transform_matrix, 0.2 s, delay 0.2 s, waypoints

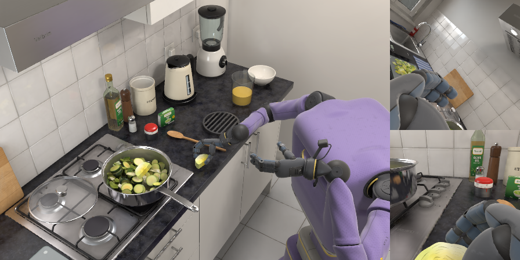R 558 -292 950, 55 35 -76, 62 -78 9, 38, tips 17 9 106, 26 63 107, 7 63 107. L 450 141 1335, 38 -92 -7, -92 -38 7, 83, tips 17 11 104, 26 -92 107, 7 -92 107. Camera 849 1027 2173, -15 -77 -62, -98 20 -1
right matrix: 0.558 0.621 0.551 0.558 0.523 -0.778 0.348 -0.292 0.644 0.094 -0.759 0.950; gripper: 0.038; thumb: 0.017 0.009 0.106; index: 0.026 0.063 0.107; middle: 0.007 0.063 0.107
left matrix: 0.091 -0.921 0.379 0.450 -0.041 -0.384 -0.923 0.141 0.995 0.069 -0.073 1.335; gripper: 0.083; thumb: 0.017 0.011 0.104; index: 0.026 -0.092 0.107; middle: 0.007 -0.092 0.107

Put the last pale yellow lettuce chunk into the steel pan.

right matrix: 0.558 0.621 0.550 0.580 0.524 -0.778 0.348 -0.285 0.644 0.094 -0.759 1.015; gripper: 0.021; thumb: 0.017 0.019 0.105; index: 0.026 0.057 0.105; middle: 0.007 0.060 0.106
left matrix: 0.089 -0.921 0.379 0.450 -0.039 -0.384 -0.923 0.141 0.995 0.067 -0.070 1.335
